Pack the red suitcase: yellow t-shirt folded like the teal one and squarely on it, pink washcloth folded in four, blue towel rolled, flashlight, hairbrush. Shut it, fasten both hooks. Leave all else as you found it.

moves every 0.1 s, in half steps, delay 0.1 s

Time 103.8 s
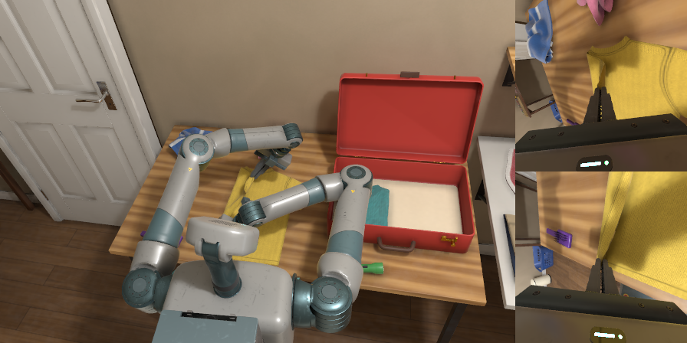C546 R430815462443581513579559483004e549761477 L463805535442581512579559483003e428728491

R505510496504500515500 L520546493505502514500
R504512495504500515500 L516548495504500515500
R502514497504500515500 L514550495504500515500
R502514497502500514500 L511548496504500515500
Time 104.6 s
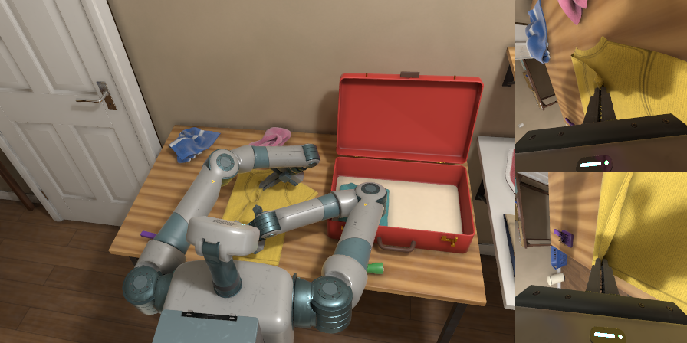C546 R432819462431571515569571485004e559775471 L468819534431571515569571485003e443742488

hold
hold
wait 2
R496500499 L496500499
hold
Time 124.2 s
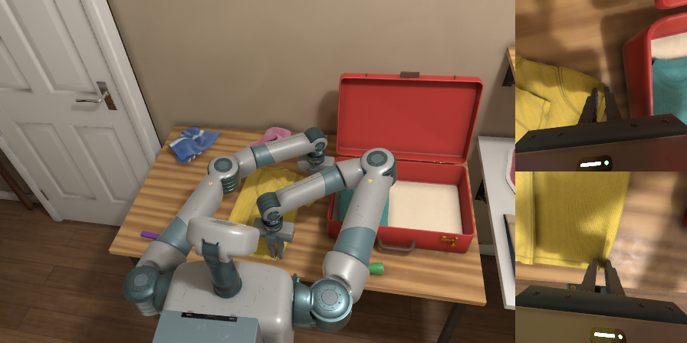C546 R481822456500600500597500474013e563738471 L521822526501600500596499473011e445750488

R490502500498500499496 L489504502499500502497
R489504502 L487504500
R492504501500500500495 L489504502500500500495
R490504503 L489504502
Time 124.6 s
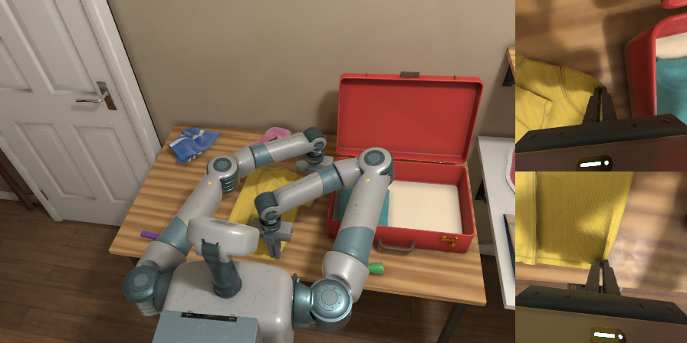C546 R480822456500600500597500474004e561738471 L520822526500600500596500473002e444750488

R492504501 L490504500
hold
R496502499
hold
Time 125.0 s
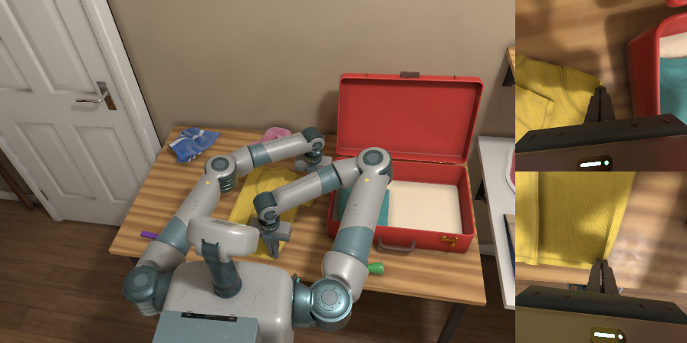C546 R479822457500600500597500474004e560738472 L519822527501600500596499473002e442750489

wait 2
R496494499498500496500 L493484500498498496500
R496486499497500490500 L490464500498498493500
R493480500495500486500 L486446502496498489500
R491476498496500485500 L483438502495498486500
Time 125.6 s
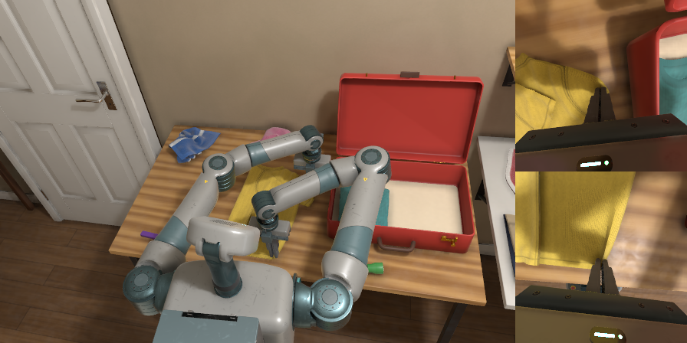C546 R479821457503600499597497474004e559737472 L519819527503600499596497473002e441749489

R491476498496502485500 L483440502495498486500
R493478500496500485500 L480444503495498486500
R492480501496500485500 L476448505495500486500
R489480502496500485500 L471450505496500485500
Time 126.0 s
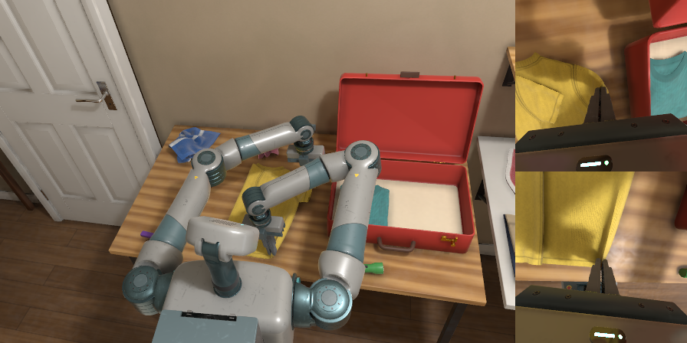C546 R478817457511599496596488474004e552732474 L516810528511599497596489475002e433745492

R486480502496500485500 L464452508496500485500e438484516
R483482502496500485500 L458454509496500485500
R483484502496500485500 L453458509496500485500
R483486502496500485500 L452462511496500485500
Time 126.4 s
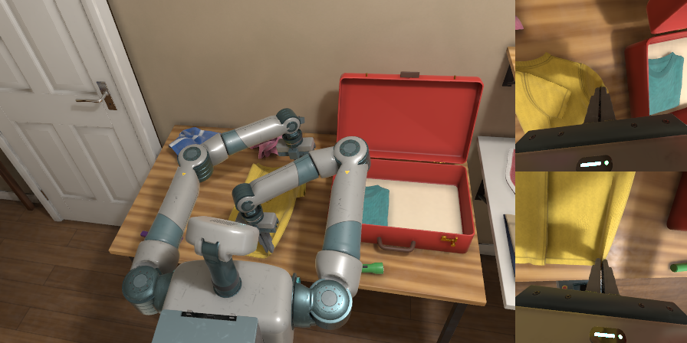C546 R476814458520598494594479474004e544729476 L510802529519598495595480475002e423742495

R480486503496500485500 L449468511495500486500
R480488503496500485500 L447472510495500486500
R479490504496500485500 L446476512495500486500
R479490504496500485500 L442478514496500485500
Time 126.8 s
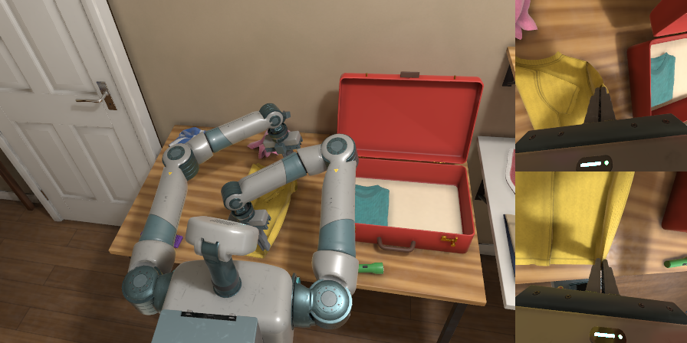C546 R473812458528596492592471475004e535727477 L502797531527596493593472475002e410742497

R479492504496500485500 L442482514496500485500
R479494504496500485500 L440486512495500484500e428516503
R478496503495500486500 L440494512494500485500
R479498504497500488500 L442498514495500486500
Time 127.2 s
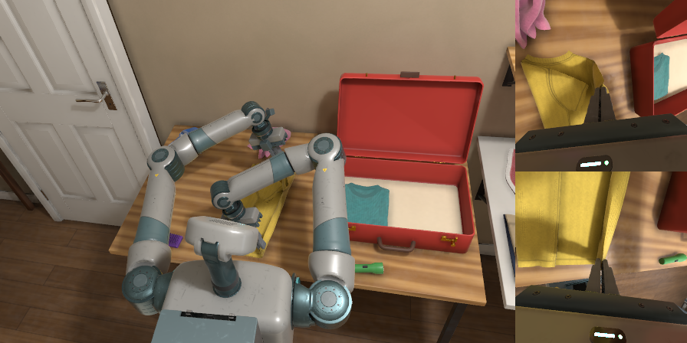C546 R469811459536593490589462475004e526726478 L492794534535593490590463476002e397744498

R480500503498500486500 L442504514495500486500
R480502503496500485500 L443508512496500485500
R480502503496500485500 L443512512496500485500
R480502503496500485500 L446514512496500485500
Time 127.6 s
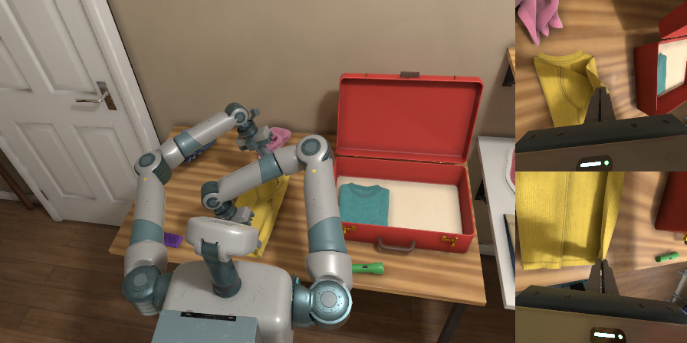C546 R466812460544589488586455476004e518727478 L483795537543590488587455477002e386748497

R482504504496500485500 L449516511495500486500
R485506504496500485500 L453520509495500486500
R486508502496500485500 L454526511496500485500e452534491
R486510502497500488500 L457532510496500485500e456538489
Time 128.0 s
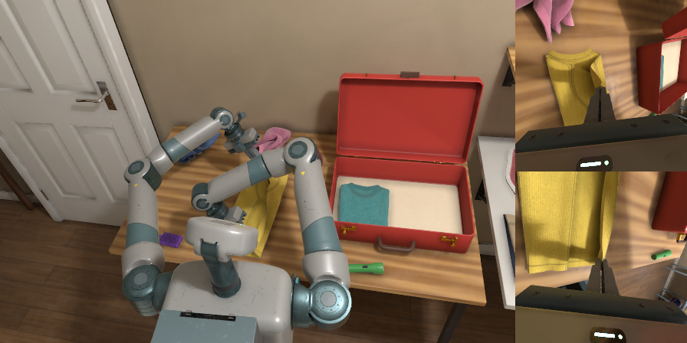C546 R462813461551585485582447477004e509729479 L474798539550585486583448478002e376754496

R489510502497500488500 L461536508496500485500
R489510502497500488500 L467536507496500485500
R493514500496498485500 L472542504496500485500
R493514500496498485500 L476542505496500485500
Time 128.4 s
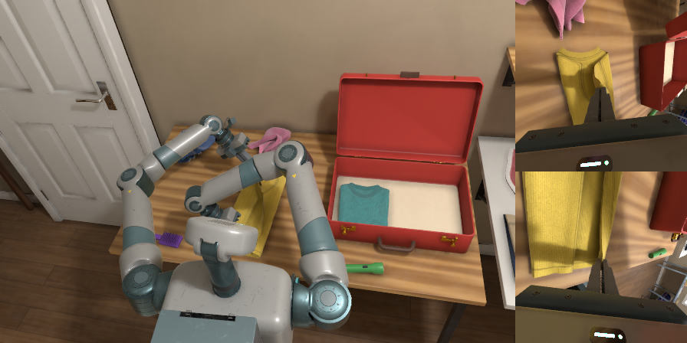C546 R460814462557580484577440479004e502731478 L467805541558580484578440480002e368760494

R494514501496500485500 L480544503495500486500
R497512500496500485500 L483544502497500488500
R497514500496500485500 L489548502497500488500
R498514499498500486500 L493548500498500486500
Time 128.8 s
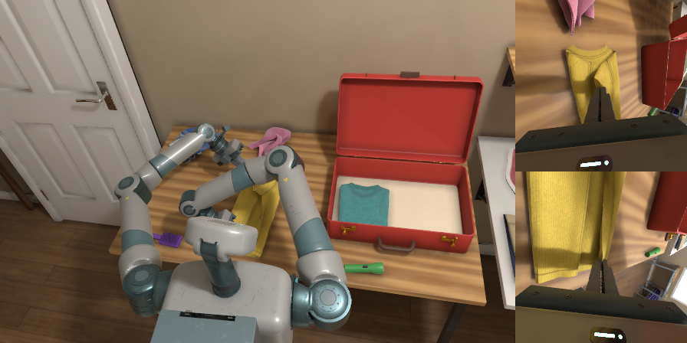C546 R459817462564574482572433480004e495735478 L464812542564575482573434481002e363768492

R498512499497500490500 L496534499
hold
hold
R502498497
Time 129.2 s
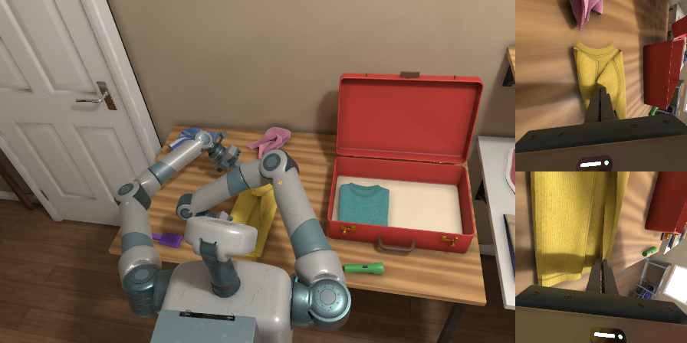C546 R459819462568570481568429482004e491738477 L463818542568571482569430482002e361774490

hold
L501498498
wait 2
R504498498 L504498498
R505498496
L504498498
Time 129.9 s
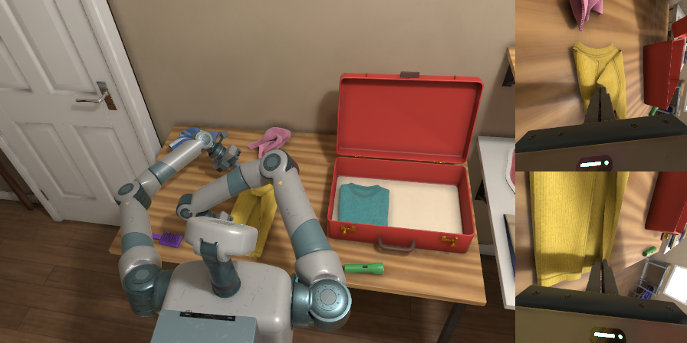C546 R459819462568571481568429482004e491738478 L463818542568571482569430482002e361774490

R504498498
hold
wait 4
R502496497 L505488496
R505494496 L511480496
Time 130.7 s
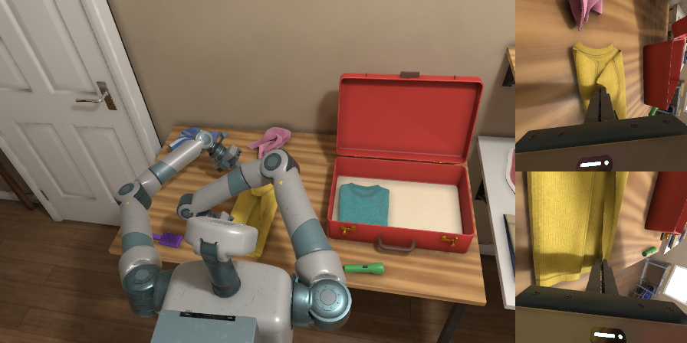C546 R459819462568571481568429482004e491738478 L463818542568571482569430482002e362774490

L515476494
R508494496 L516478495
L515484494
R507496498 L514490495498500499500
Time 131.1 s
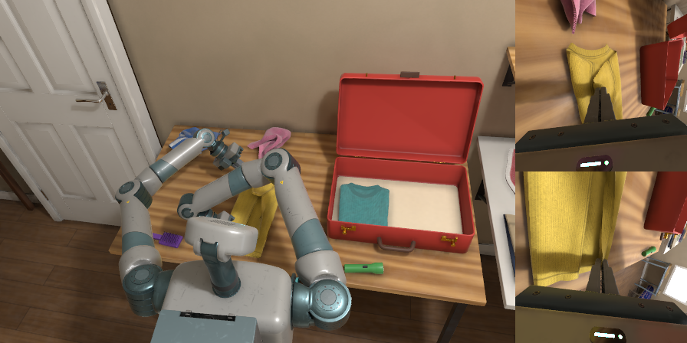C546 R460818462568571481568429481004e492737478 L465815541568571482569430481002e362773491

R505498496 L512498494
R505498496 L511504496
R505500496 L511510496e507504500
R505502496 L511514496e507506500
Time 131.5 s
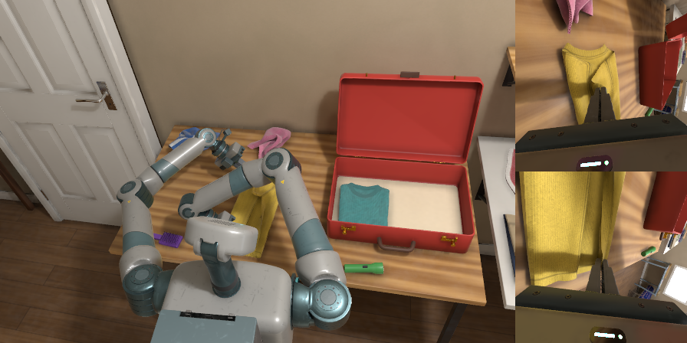C546 R461818462568571481568429482004e492737478 L467815541568571481569430482002e364773491

R505502496 L509516494e506502502
R507502498500500500510 L509512494500500500510e507508500
R507498498500500500506 L509506494500500500508
R508496496500500500506 L511498496502500501508
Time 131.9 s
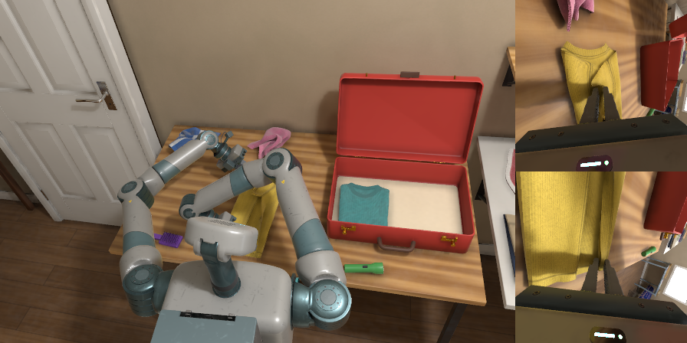C546 R461818462568571481568429482014e493737478 L468817541568571481569429482012e364773491

R511492496 L514494495
R512488494500500500510 L514488495500500500518
R514486495e507480498 L514486495
R512488494500500500510e504474495 L511486496500500500523
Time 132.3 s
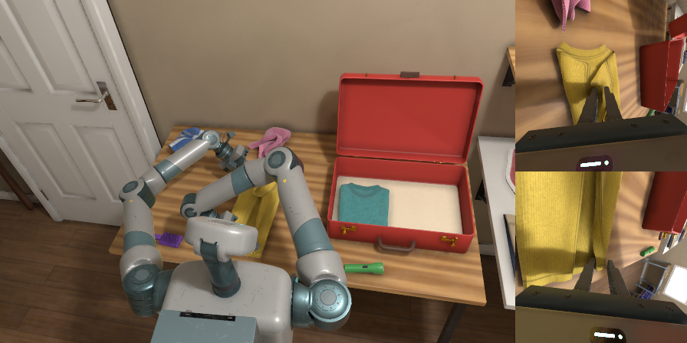C546 R463817461568570481568429482030e494736478 L470816540568571481569430482030e365773491

R511488496e504474495 L508486496
R508490496 L506490495
R501492498 L502490497
R496494499 L496492499
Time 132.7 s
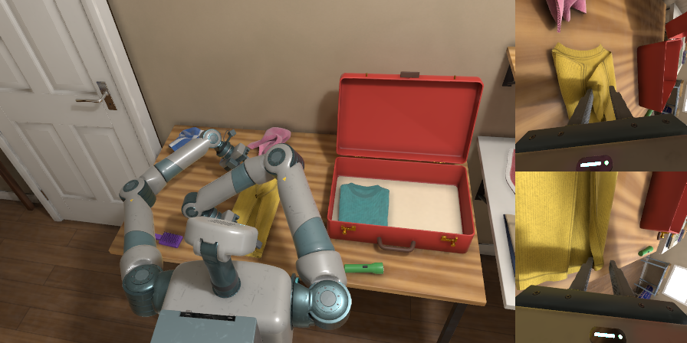C546 R464816461568570481568429482040e495732477 L471815540568571481569430482040e366773492

R486496502 L488494503
R480496503 L479496504
R474496505 L474496505
R471496505 L471496505
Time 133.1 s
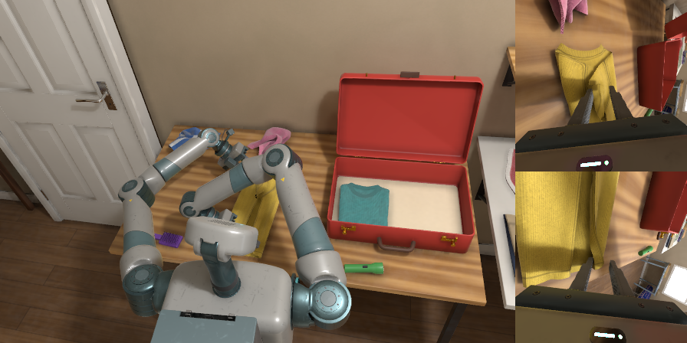C546 R462815461568570481568429482040e493732477 L469814540568571481569430482040e365772492

R470496507 L471496505
R470496507502500501500 L471494505
R472490507502500504500 L472488507502500504500
R475482506504500508500 L474480505501500508500
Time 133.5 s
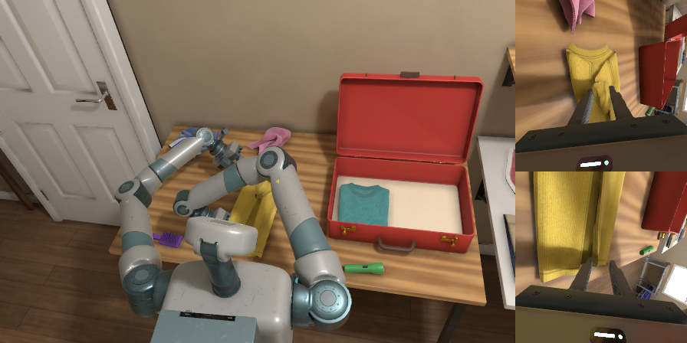C546 R456815463568570481568429481040e489733476 L464814542568571481569430482040e362772491

R476468505505500516500 L474468505505500516500
R476456505507500523500 L476456505506500522500
R476446505508500529500 L476446505508500529500e515424514
R476444505509500532500 L478440506509500532500e522422511
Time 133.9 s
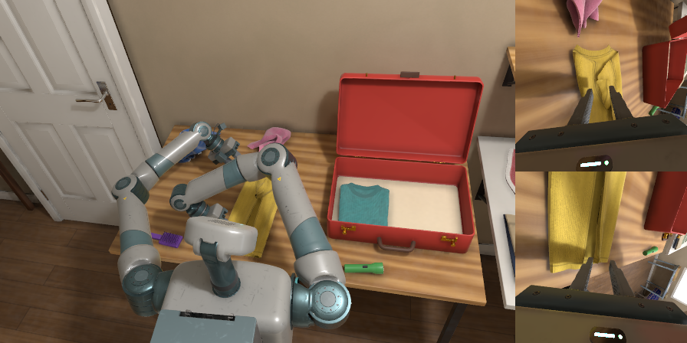C546 R452810464561577483574436479040e490729475 L459809543561577483575437480040e361767491

R485456504506500525500 L483454502506500525500
hold
hold
hold
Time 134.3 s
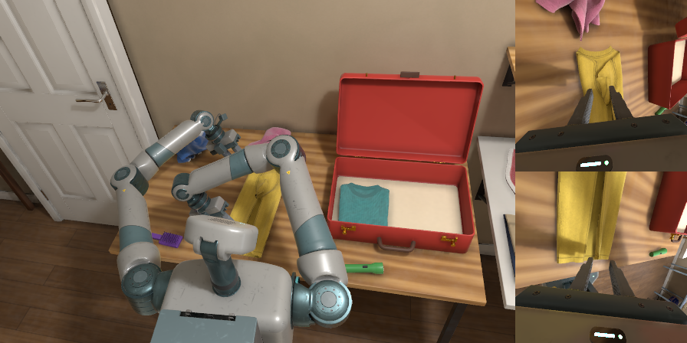C546 R450803465551585486582447477040e496722475 L457802544551585486582447478040e364757493

hold
hold
hold
hold
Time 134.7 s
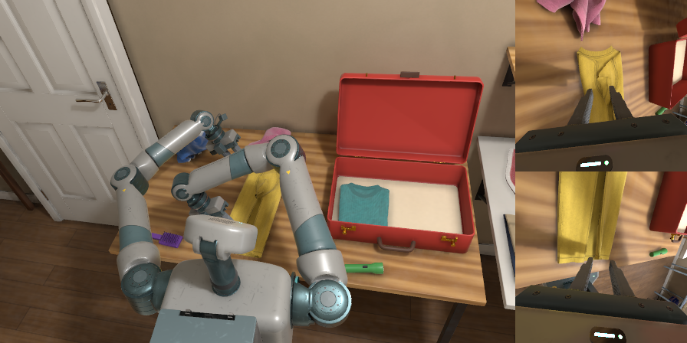C546 R449803465551585486582447478040e497722475 L456802544551585486582447478040e364757493

L502498497
L504498495
hold
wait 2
R508500496498490509500 L496496492508510506500
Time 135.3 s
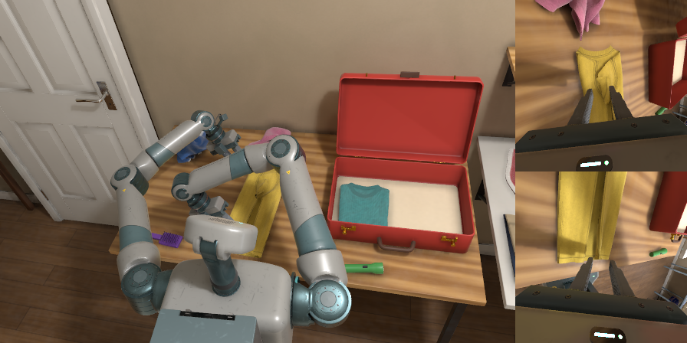C546 R449803465551585486582447478040e497722475 L457802543551585486582447478040e364757493

R516500495497480520496 L492496487515522514496
R525498494495472529500 L490494480520530517500
R529498495495468534496 L491492476521534519500
R528500493496468532500 L489494472520534517500
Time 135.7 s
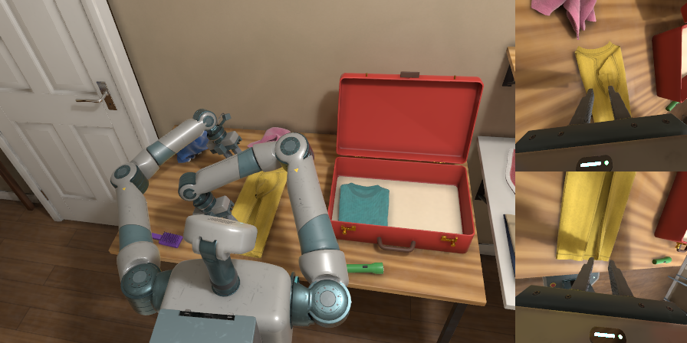C546 R452803464543590489589456488034e503722476 L456802542544589487582455465036e364755493

R525500494494468531500 L486496469520534517497
R522500494495468529500 L485496466520534517500
R521500496495468526496 L485496464518534516500
R520502493496466525500 L487496460515534516500
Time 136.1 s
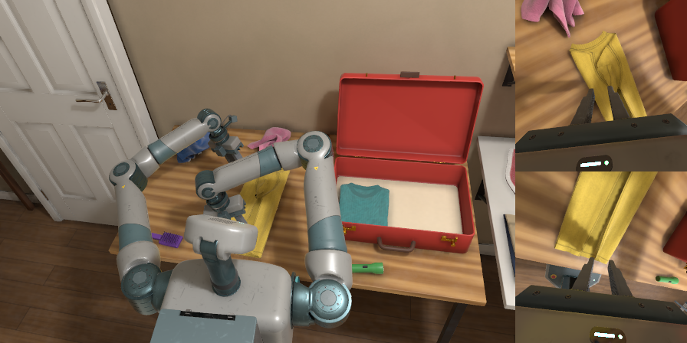C546 R456803464528596494596473506030e518723478 L453801537532594490577468445033e364751493

R519502495496466522500 L487498458514532515496
R518502493495466519500 L487498458514532515500e498482499
R516500495495468516500 L485498456513534512500e491480496
R515502494498466513500 L486498452510534513500e491486496
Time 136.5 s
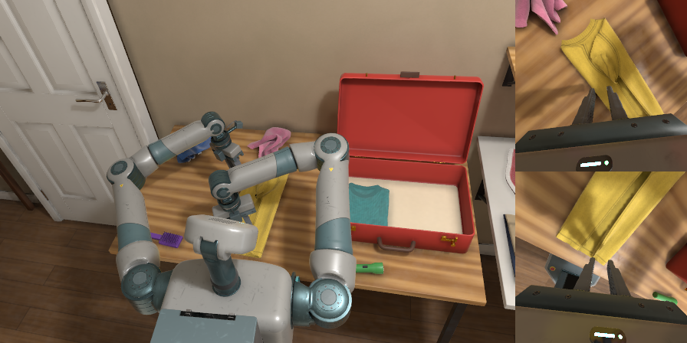C546 R459804463516599496596485526030e530727478 L451801530522597493567480429029e363749492

R512502494497466510497 L484500448509534512500e492492497
R512504494497464510500 L485500444509536512500
R512504494497462510500 L483504440509536512500
R513506492499460512500 L484506432506538512500
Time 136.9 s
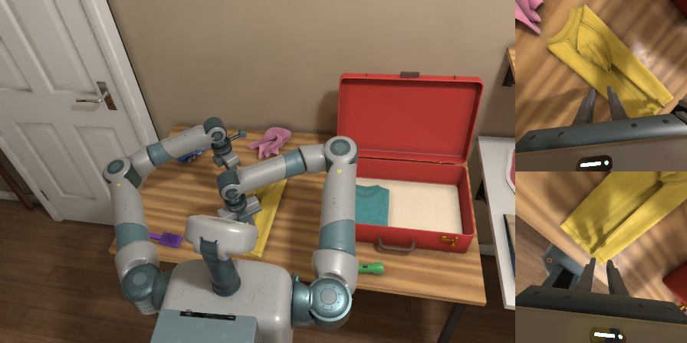C546 R461805463510599497589492545027e536730478 L448801522515599496552488416029e361746491

R512506491500458510500 L484508428506540512500
R510508493501458508500 L482510424506540512500
R509508492501456508500 L482512421506540512500
R509510492500458507500 L482514418504540511500
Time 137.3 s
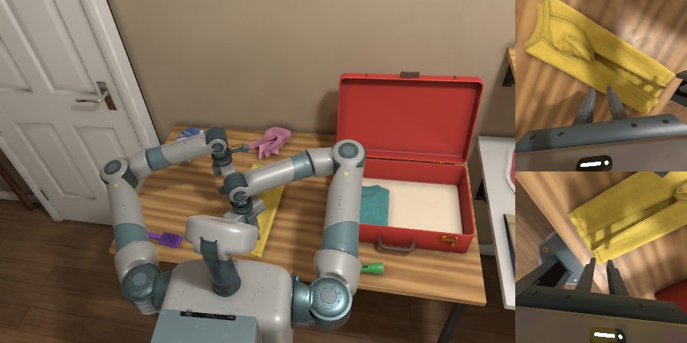C546 R463806462505600498576497565027e541734478 L445803510507600497533495406029e359746491

R509510492500458507500 L482514418503538510500e492500497
R508512493501460506500 L483514420504538508500e491496496
R506512495501462506500 L483514420502536507500
R504512495502466504500 L482516421501536506500
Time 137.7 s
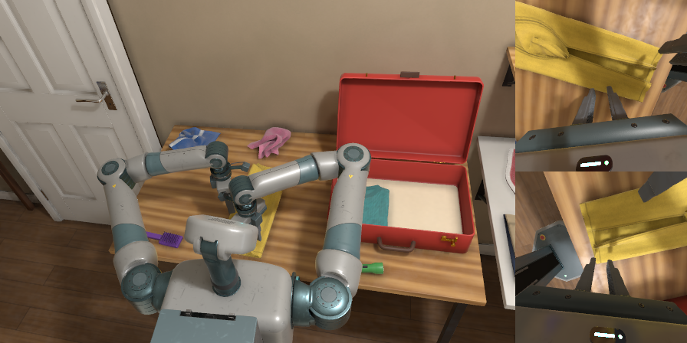C546 R464808461501600499558500581027e545737477 L442806497502600500511499401029e357746490

R502510497500468503500 L482514424499532504500
R501512496502470501500 L481516423500532503500
R502514497500472500500 L482516421499530502500
R502516497500474500500 L483520420500530500500
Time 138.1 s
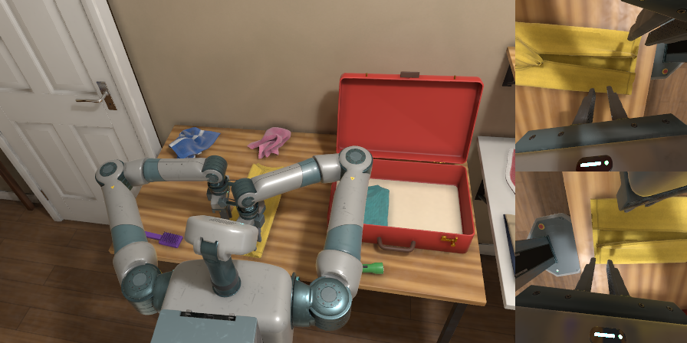C546 R464810460500600500542500591027e547740477 L439809485499600500492500400029e355746489

R501518498500476500500 L484520422498528499500
R501520498500480500500 L485522431498524499500
R500522497500486500500 L487522445497518500500
R500522497 L492524461499510502500
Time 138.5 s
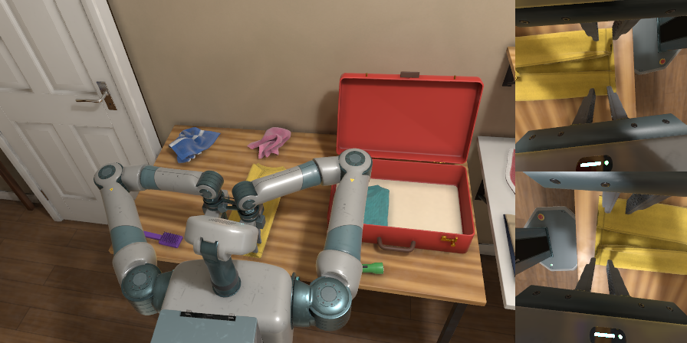C546 R464813460500600500530500595027e547743477 L436812472500600500476500403029e353749488

R501522498 L495524476
R501524498 L498526486
R501524498 L499524492
R501518498 L499518494
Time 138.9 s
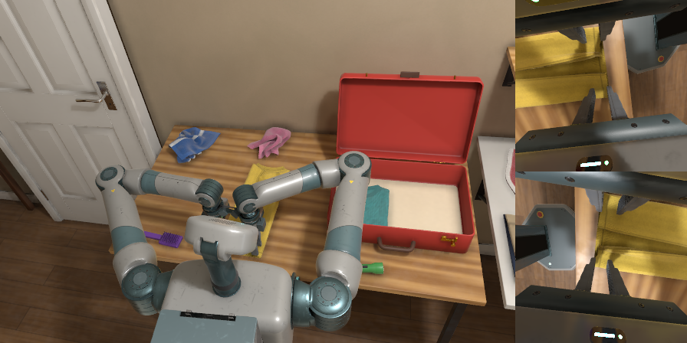C546 R464817460500600500528500596027e547746478 L435817469499600500473500404029e354752489

hold
R501502498
hold
hold
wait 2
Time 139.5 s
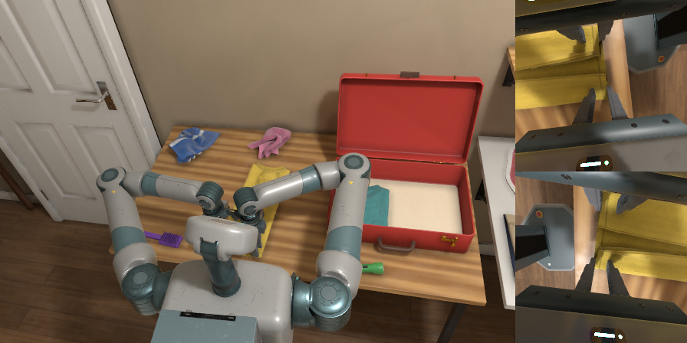C546 R464819460500600500528500596027e547748478 L435819468499600500473500404029e353754489

L498498499
hold
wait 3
R501500498 L502502501
R502506501 L502508504
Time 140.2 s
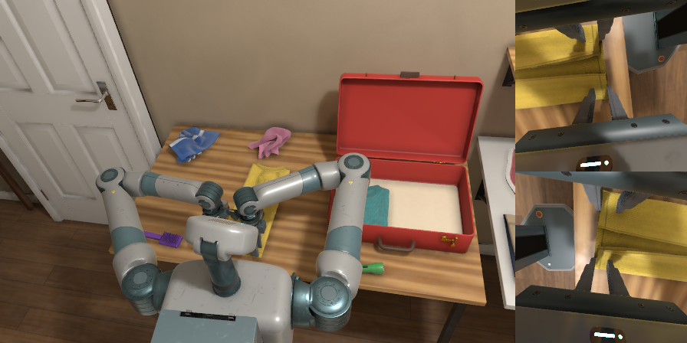C546 R464819460500600500528500596027e547748478 L434819468499600500473500404029e353753488

R502512501 L502514507
R502516501 L504518505
R501516498 L502518504
L502516501
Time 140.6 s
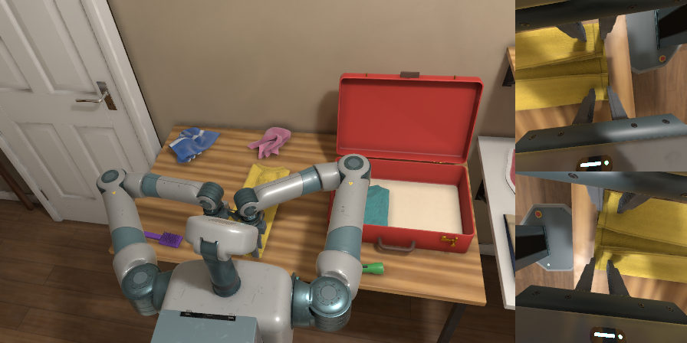C546 R464821461500600499528500596027e547749478 L435821469499600500473499404029e353755488

R501504498 L501512498
hold
L501508498
L501504498
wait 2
